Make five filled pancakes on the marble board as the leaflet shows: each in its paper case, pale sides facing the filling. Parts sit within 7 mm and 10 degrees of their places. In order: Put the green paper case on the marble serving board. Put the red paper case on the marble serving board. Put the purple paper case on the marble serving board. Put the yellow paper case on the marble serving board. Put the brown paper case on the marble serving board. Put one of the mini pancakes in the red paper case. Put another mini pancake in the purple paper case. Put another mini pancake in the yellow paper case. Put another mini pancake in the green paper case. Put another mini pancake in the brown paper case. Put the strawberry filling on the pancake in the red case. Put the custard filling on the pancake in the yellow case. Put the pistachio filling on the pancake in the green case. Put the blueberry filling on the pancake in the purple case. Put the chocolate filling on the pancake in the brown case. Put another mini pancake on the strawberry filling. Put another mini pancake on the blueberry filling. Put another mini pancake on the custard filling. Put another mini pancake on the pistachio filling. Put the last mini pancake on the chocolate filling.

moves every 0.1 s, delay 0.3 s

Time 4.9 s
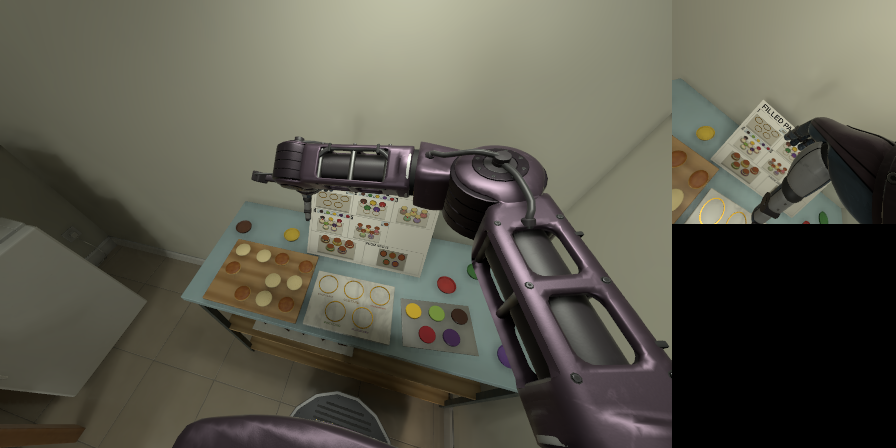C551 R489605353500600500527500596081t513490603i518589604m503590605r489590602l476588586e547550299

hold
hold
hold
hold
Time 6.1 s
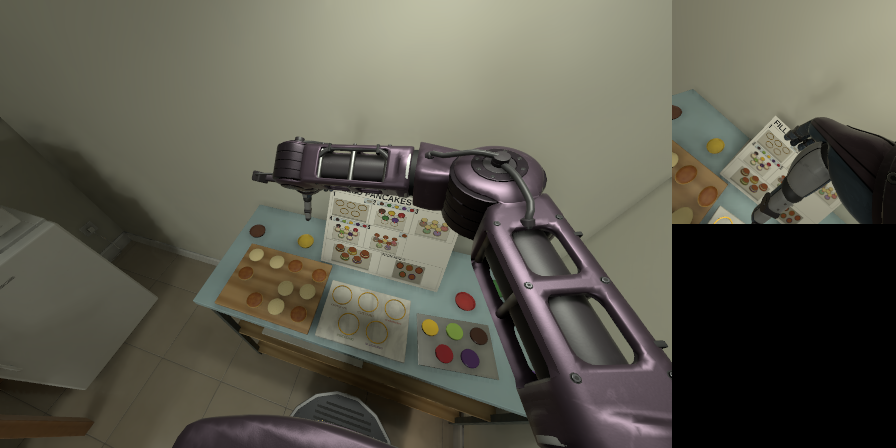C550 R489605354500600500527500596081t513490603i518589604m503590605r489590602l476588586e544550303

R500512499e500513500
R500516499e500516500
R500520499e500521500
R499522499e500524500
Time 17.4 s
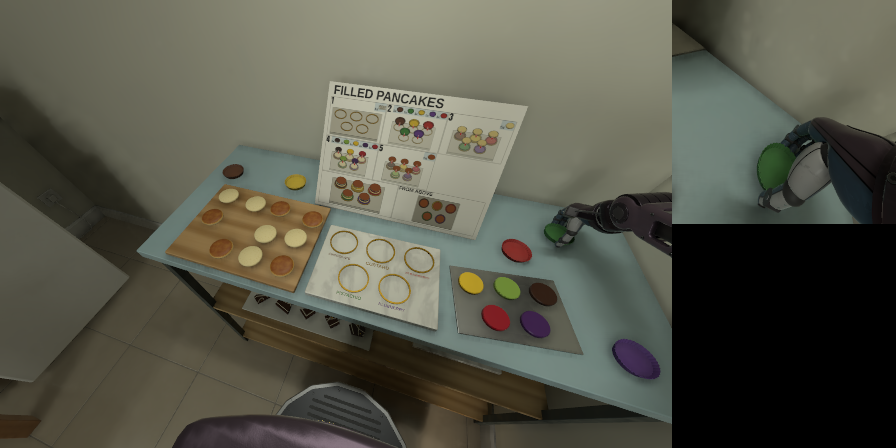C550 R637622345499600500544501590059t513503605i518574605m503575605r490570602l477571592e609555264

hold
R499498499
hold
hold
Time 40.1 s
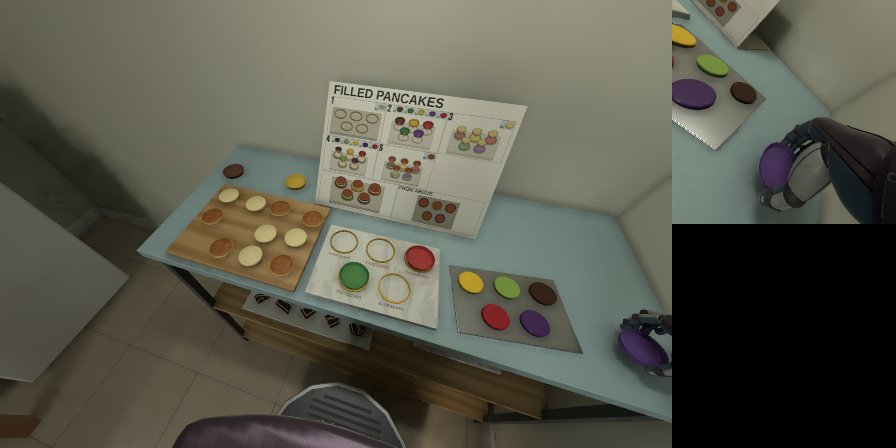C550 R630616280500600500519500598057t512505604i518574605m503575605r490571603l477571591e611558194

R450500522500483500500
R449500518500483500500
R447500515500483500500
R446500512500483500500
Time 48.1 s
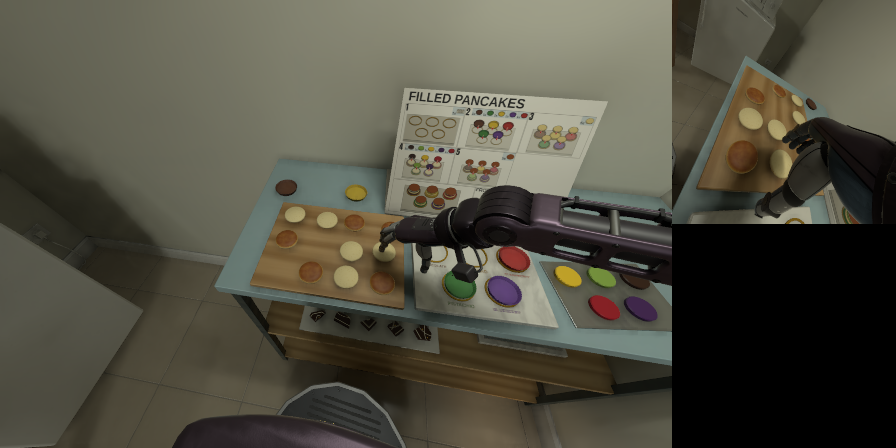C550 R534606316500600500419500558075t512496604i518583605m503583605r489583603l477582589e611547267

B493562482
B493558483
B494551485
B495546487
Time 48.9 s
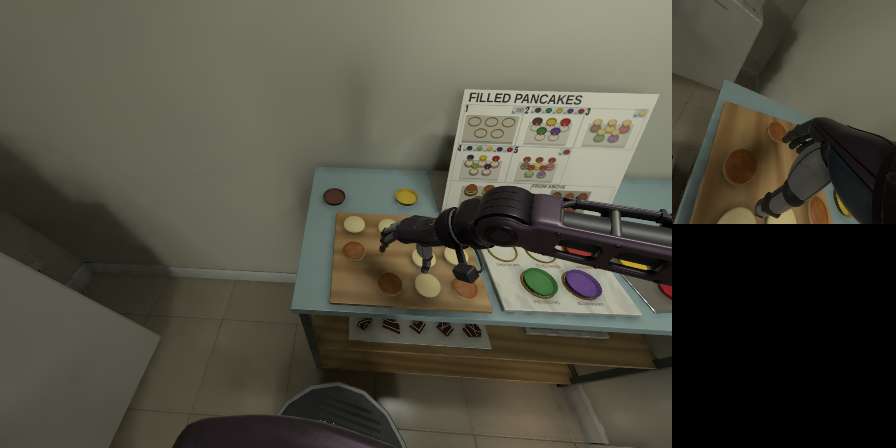C550 R534606316500600500419500558075t512496604i518583605m503583605r489583603l477582589e610547267

B499508498
hold
hold
hold
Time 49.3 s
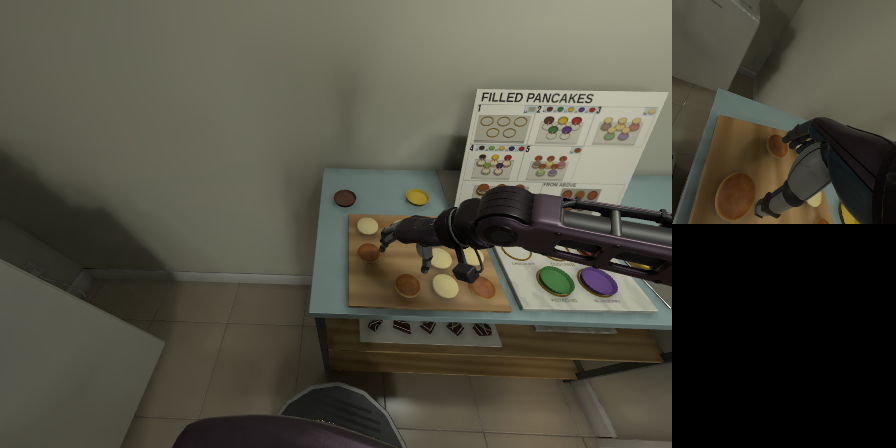C550 R535605316500600500419500558075t512496604i518583605m503583605r489583603l477582589e608547267

hold
R498500501
R501500505500502500500
R503501511500505500500
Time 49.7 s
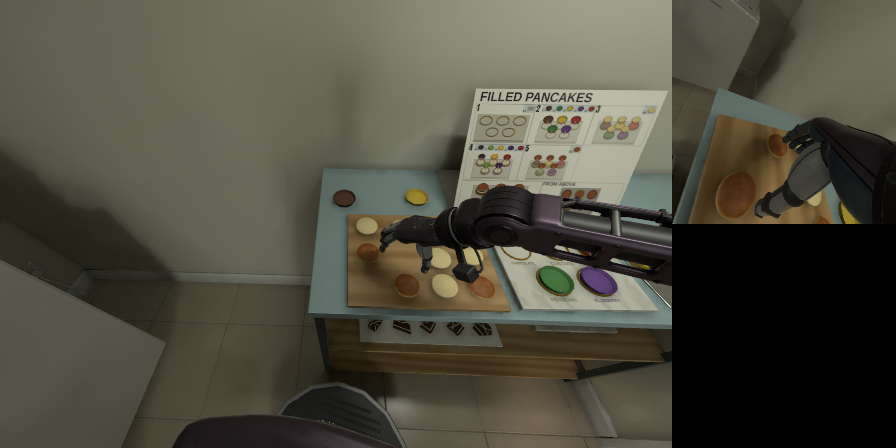C550 R534606316499600500419500558075t512496604i518583605m503583605r489583603l477582589e607547267

R506501520500508500500
R509502528500511500500
R513503537500514500500
R515503542500517499500
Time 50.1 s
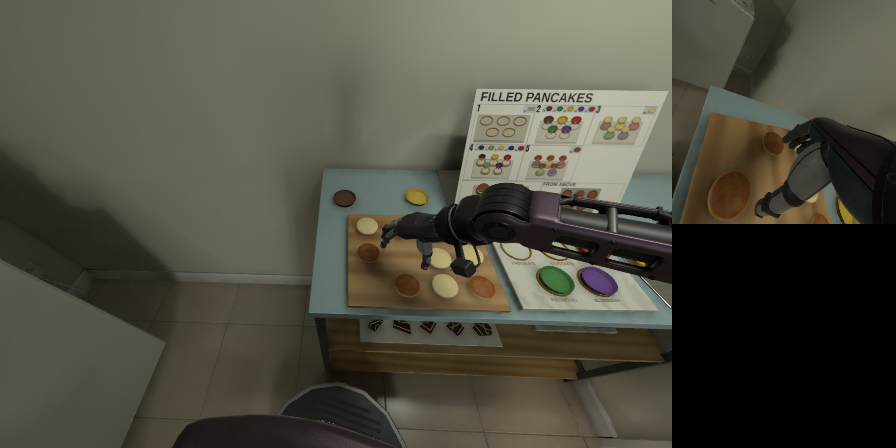C550 R535606320499600500421500562075t512496604i518583605m503583605r489583603l477582589e607547267

R516503545501518499500e488499516
R516502545501518500500
R516502546501518500500
R516503545501518500500
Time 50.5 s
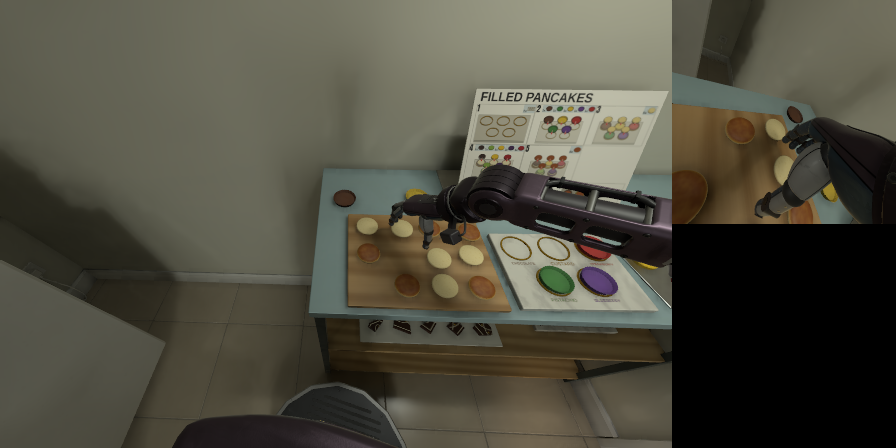C550 R541607335500600499436500577075t512496604i518583605m503583605r489583603l477582589e604549272

R516503545501518499500
R516504545501518499500
R516507545501518499500e475506523
R515512544501517500500e471508523
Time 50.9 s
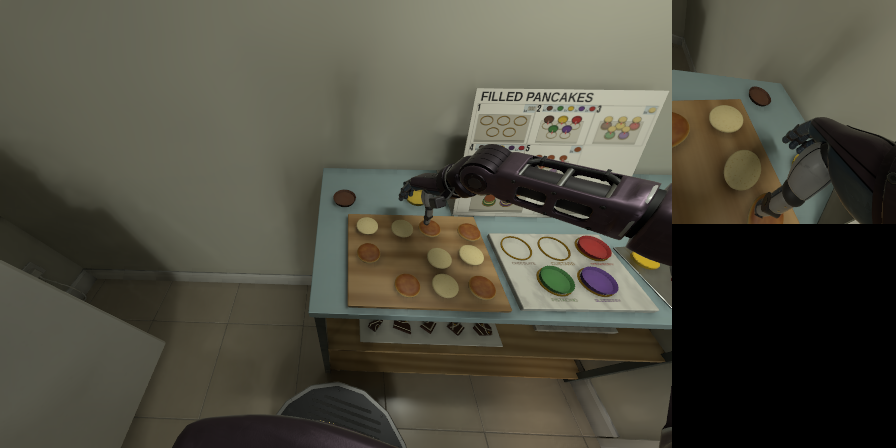C550 R548608354499600500457500590075t512496604i518583605m503583605r489583603l477582589e598549279

R512516536501514500500e472512521
R508518526501511499500e477514514
R505516515501507499500
R503513507
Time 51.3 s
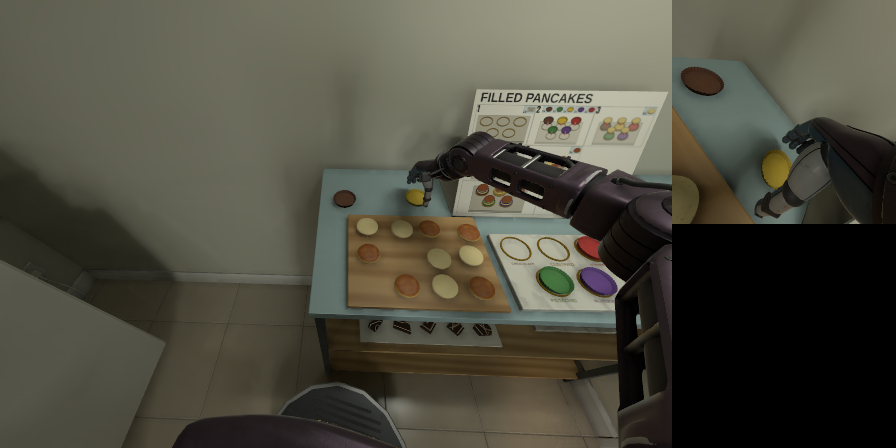C550 R555613372499600499480500598075t512496604i518583605m503583605r489583603l477582589e587553288

R501508503501501499500
R499504501
hold
R499500499
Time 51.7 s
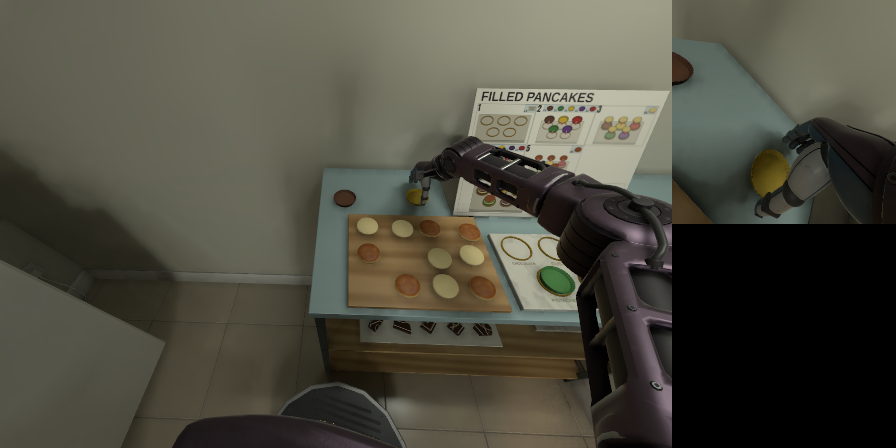C550 R557619378499600500489500599075t512496604i518583605m503583605r489583603l477582589e580558293

hold
hold
R499503499
R499507499
R499509499
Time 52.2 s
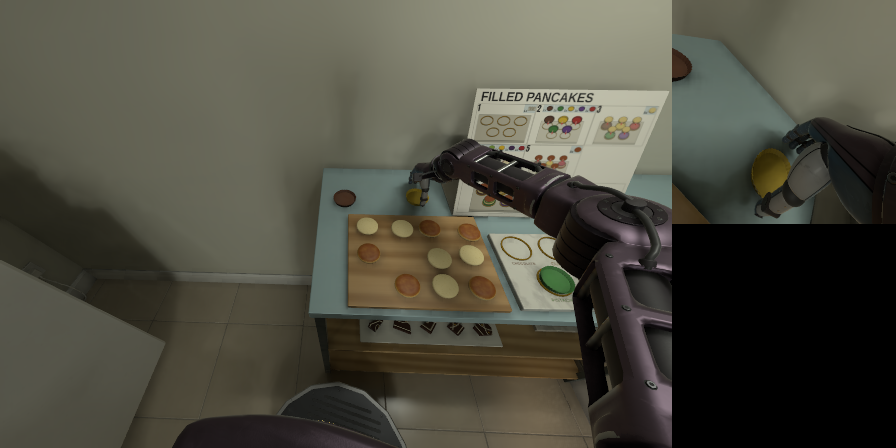C550 R557620378500600500489500599075t512496604i518583605m503583605r489583603l477582589e580558293

R499508500
R499506500
R499504499
hold
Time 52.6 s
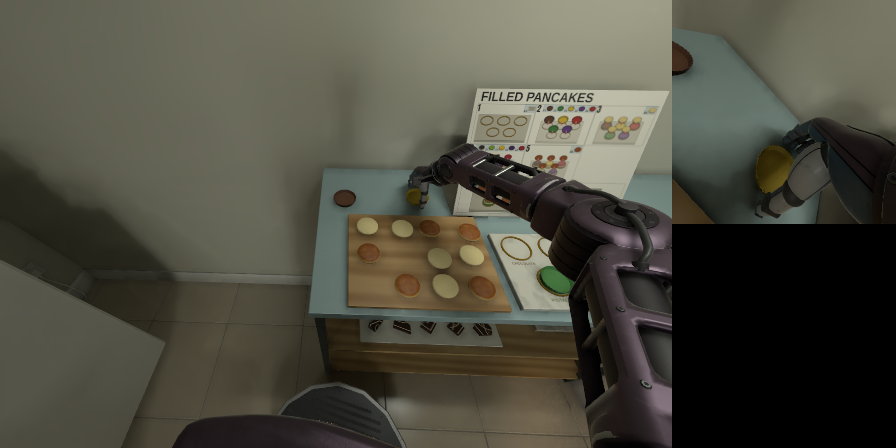C550 R557622378500600500489500599075t512496604i518583605m503583605r489583603l477582589e579560293

hold
hold
Rt500506500i499495500m500495500r500497499l500495502
hold
Rt500506500i500495500m500495500r500496500l500496502
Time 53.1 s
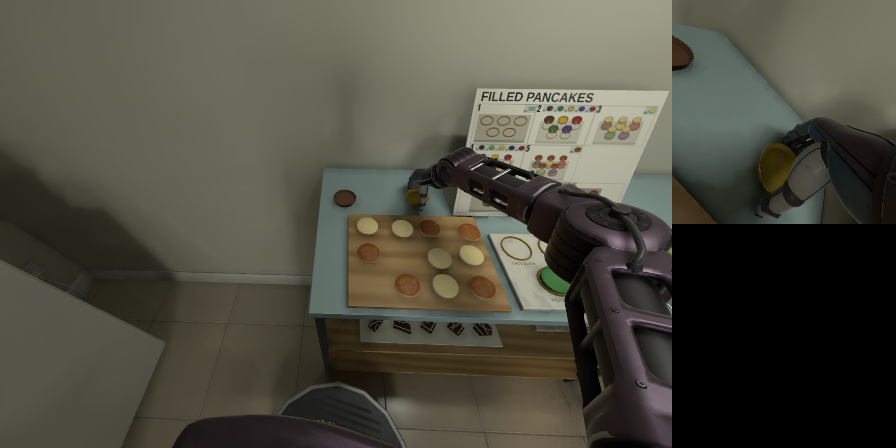C550 R557624378500600500489500599075t512496604i518583605m503583605r489583603l477582589e579561293

Rt500504500i500496500m500495500r500495500
Rt500504500i500498500m500499500
Rt500506500i500498500m500499500
R499499500t500506500i500497500m500499500
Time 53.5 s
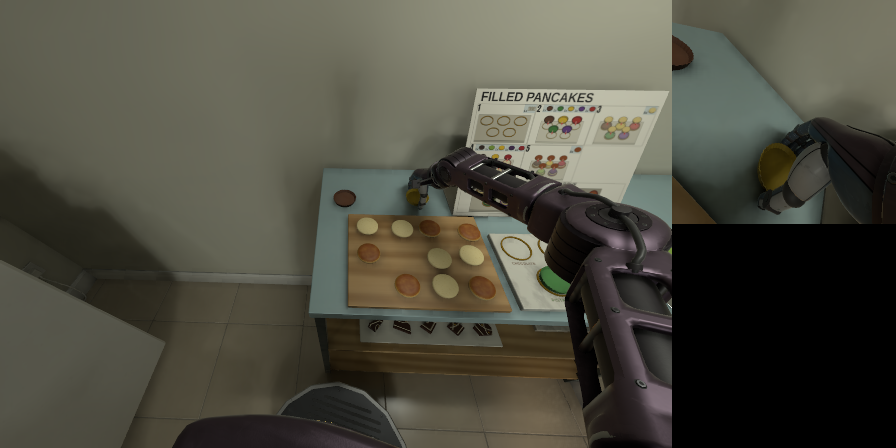C550 R557624378500600500489500599063t512502604i518577605m503578605r490579602l478576591e579561293

R499498500m500498500r500495500l500496501
R498495499i500496500l500495501
R498492499t500503500i500498500r500495500
R499491499t500502500
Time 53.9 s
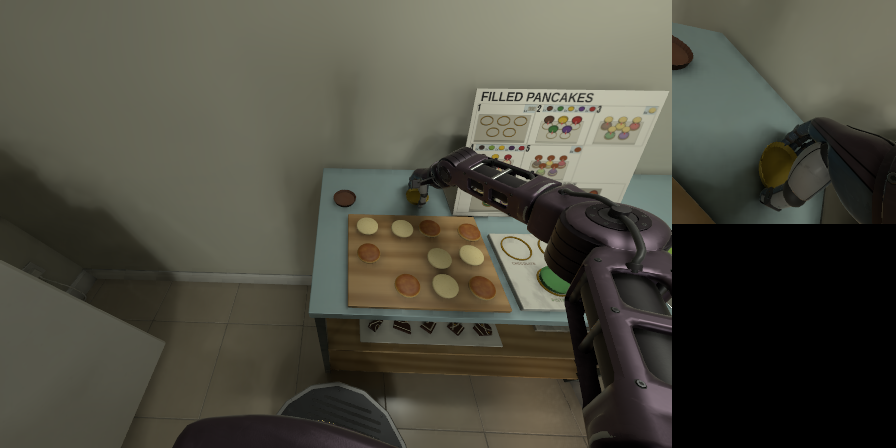C550 R557624378500600500489500599058t512506604i518575605m503577605r490575602l477576591e579561293

R499491499r500500501
R499493499t500502500i500499500
hold
Rr500501499
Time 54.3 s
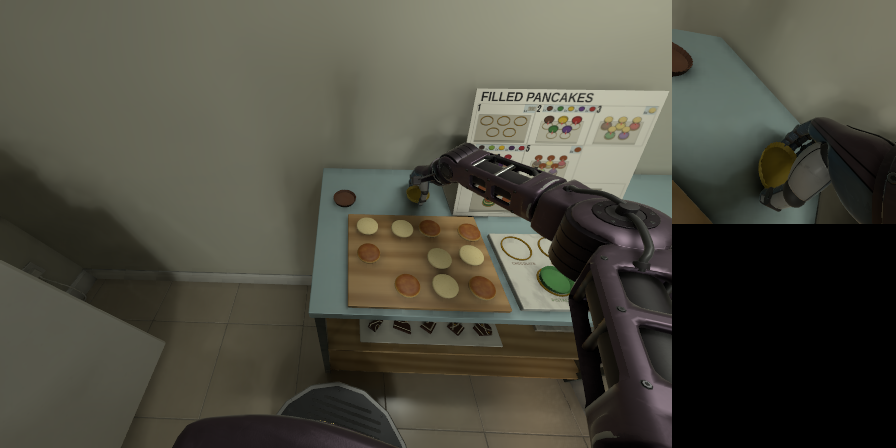C550 R557621378500600500489500599057t513505604i518575605m503576605r489571602l477571592e579560293

R499499500t500501500
hold
hold
R499493496
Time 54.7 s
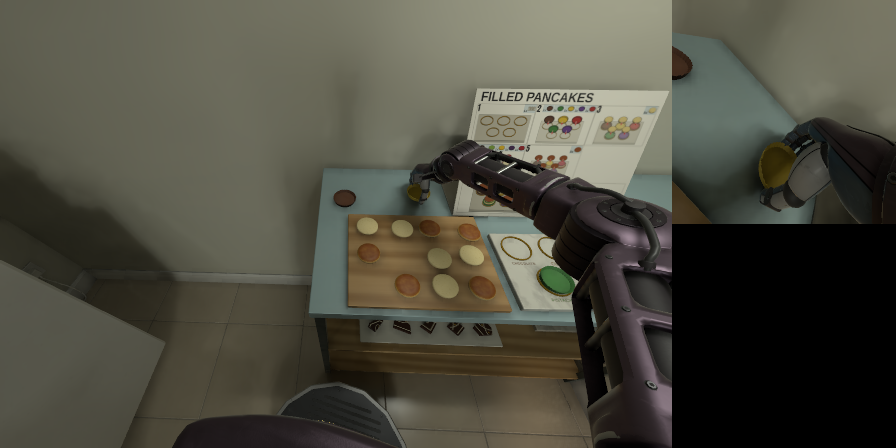C550 R557620378500600500489500599058t512505604i518575605m503576605r489572602l477571592e580559293

R500486491
R502482480
R503484468
R507489460e534484475
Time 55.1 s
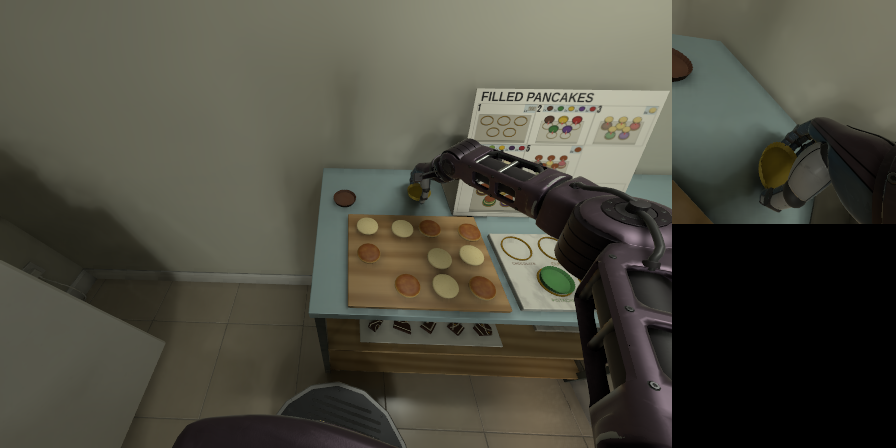C551 R557618377500600500489500599058t512505604i518575605m503576605r489573602l477571592e580559292

R511494457e533487471
R518498454e534491466
R524500454
R533500458
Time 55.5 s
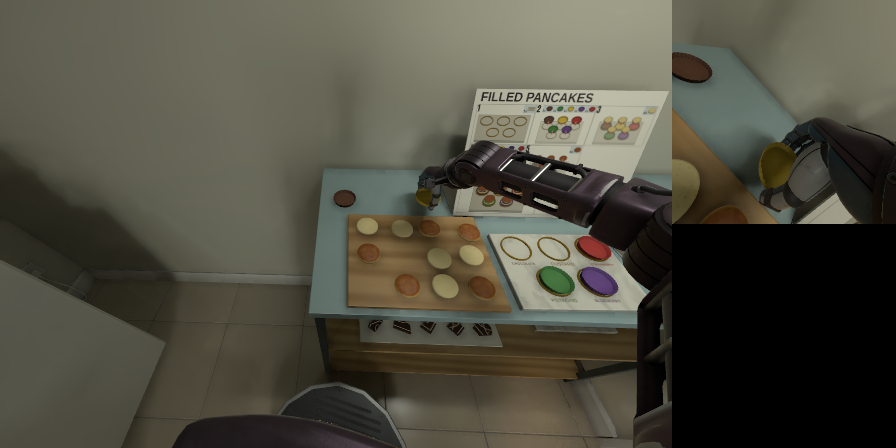C550 R560613364500600501489499599058t512505604i518575605m503576605r489573602l477571592e591553285

R540500464
R545500472
R548500478
R551500484e512498472
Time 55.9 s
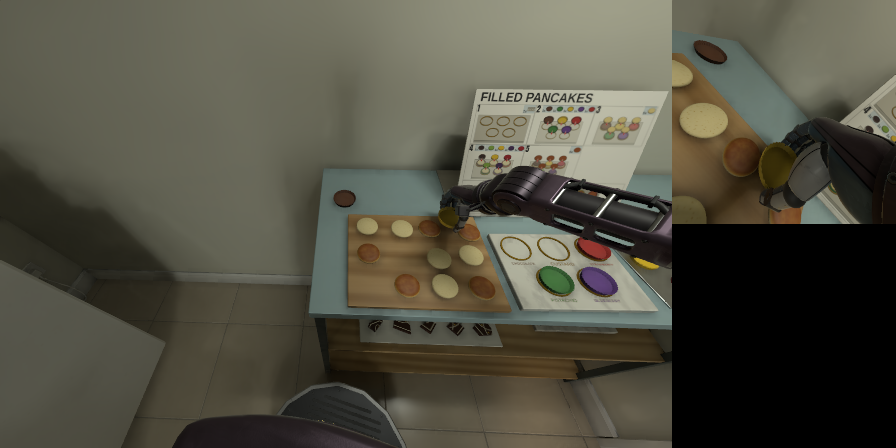C550 R571613347500600501489499599058t512505604i518575605m503576605r489573602l477571592e605550270

R552499489
R552499492
R552500493
R552500493
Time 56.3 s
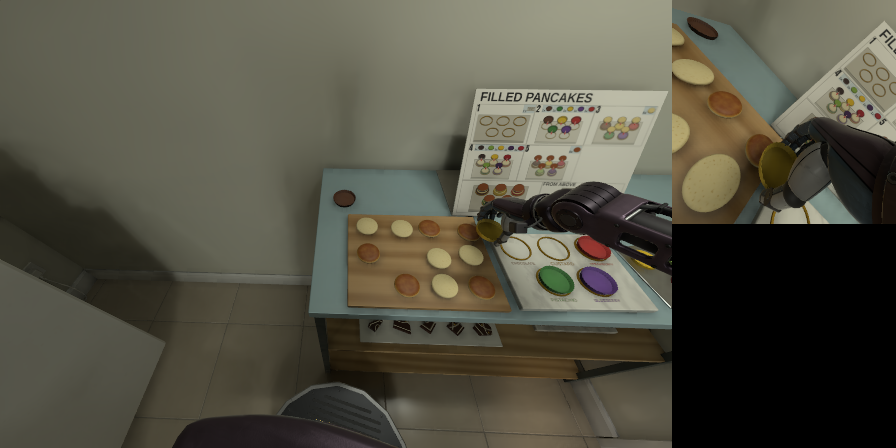C550 R592613339500600501489499599058t512505604i518575605m503576605r489573602l477571592e613550256

R552500493
R545504492
R535507492
R522511494
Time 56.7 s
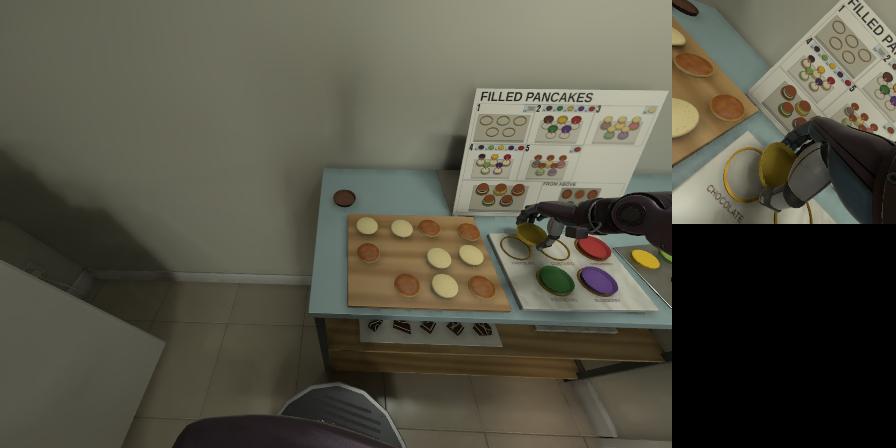C550 R614613336499600500489500599058t512505604i518575605m503576605r489573602l477571592e615552250

R512512497
R504510499
R500507499
R499505499
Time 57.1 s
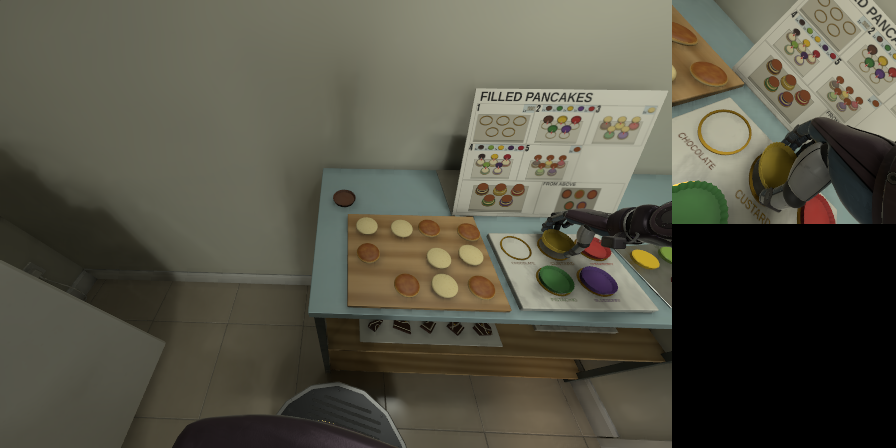C550 R627617334499600500489500599058t512505604i518575605m503576605r489573602l477571592e615556249

R499503499
R498501500
R498500500e500497503
hold
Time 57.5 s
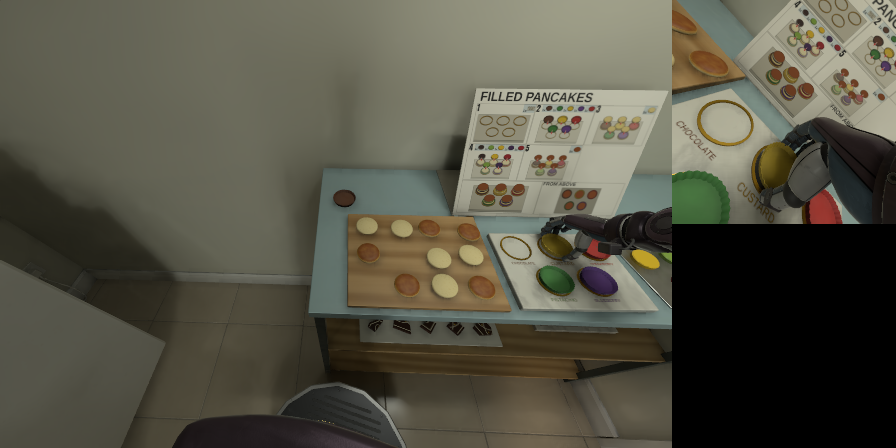C550 R628620334500600500489500599058t512505604i518575605m503576605r489573602l477571592e615558249

hold
hold
R498499499
R498499498
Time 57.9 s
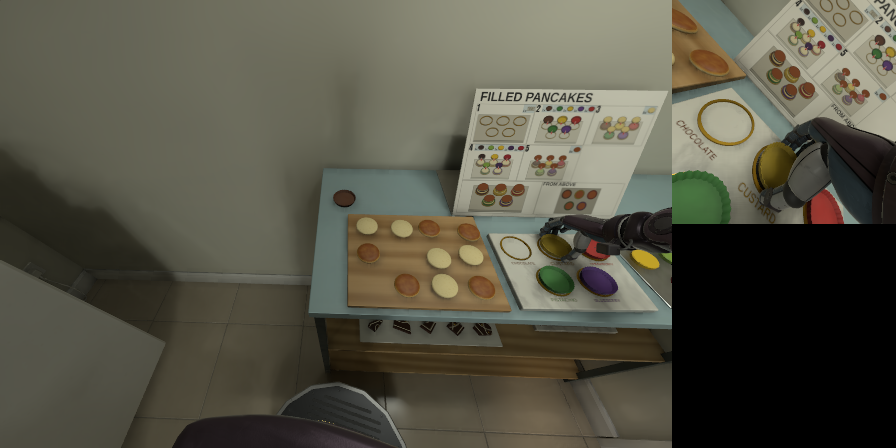C550 R628620334500600500489500599058t512505604i518575605m503576605r489573602l477571592e615557250

hold
hold
hold
Rt500501500i500499500
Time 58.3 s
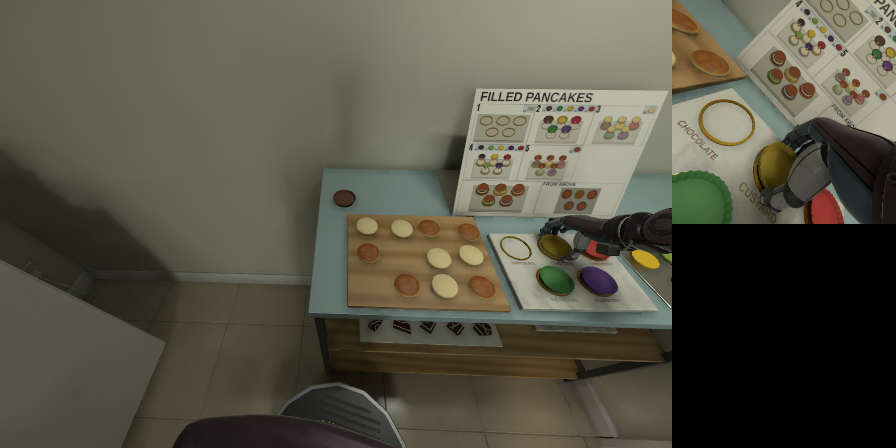C550 R628620333500600500489500599058t512505604i518575605m503576605r489573602l477571592e615557250

Rt499500500i500499500m500499500
Rt500498500i500502500m500502500r500502500l500501500
Rt500496500i500505500m500505500r500505500l500502500
Rt500490500i500509500m500509500r500510500l500508498
Rt500492500i500506500m500505500l500508497
Rt500496500l500508497
hold
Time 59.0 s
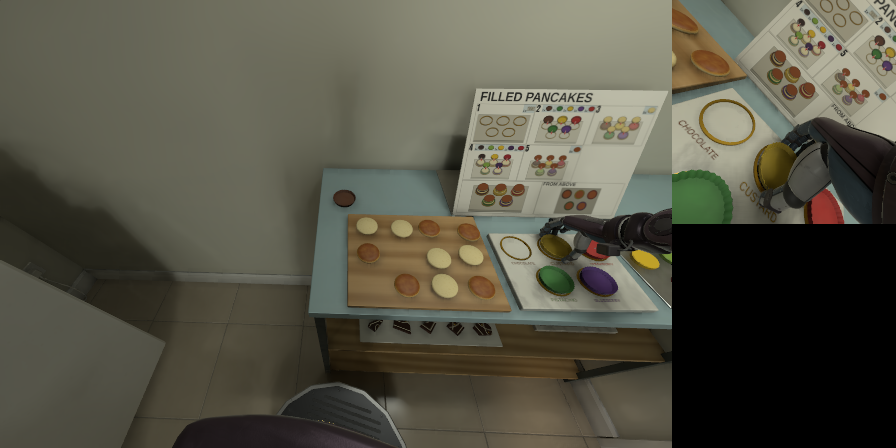C550 R628620333500600500489500599062t512503604i518577605m503578605r489575602l477573592e615557249

R499498500
R499496500
R499493500
R498490499
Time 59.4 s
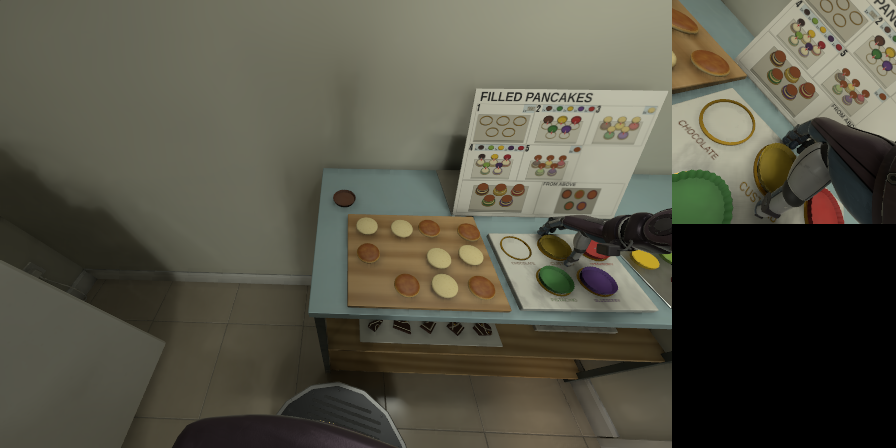C550 R628620333500600500489500599075t512495604i518583605m503583605r489583602l477581589e615557249

R492489500
R481489502
R467491506
R454495509
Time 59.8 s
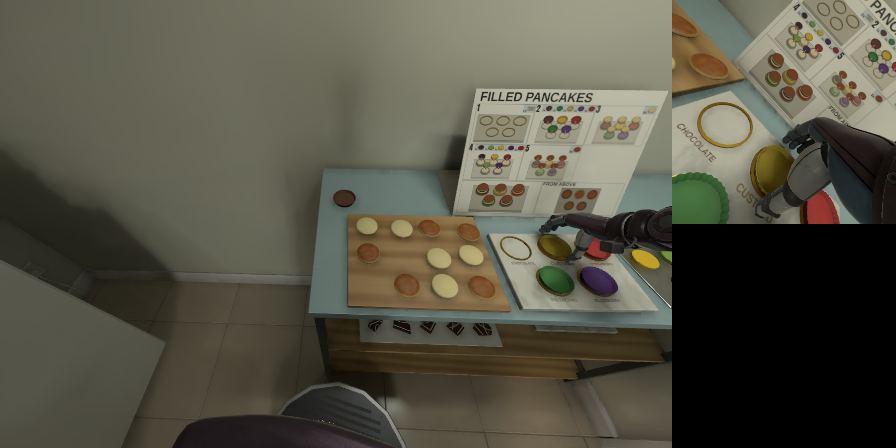C550 R628618334500600500489500599075t512496604i518583605m503583605r489583602l477583589e615556249

R446498512
R444499513
R444499514e492490520
R445499514
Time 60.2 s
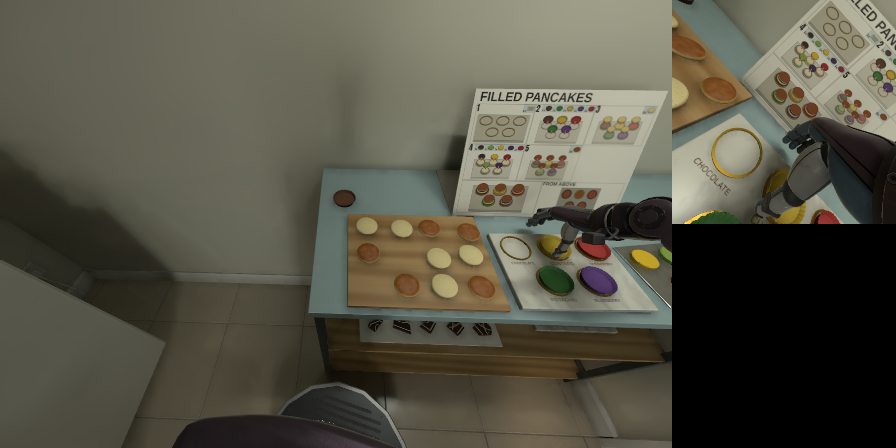C550 R616615336500600500489500599075t512496604i518583605m503583605r489583602l477583589e615553249

R446499514
R446500515
R445499516
R446499517e480499533
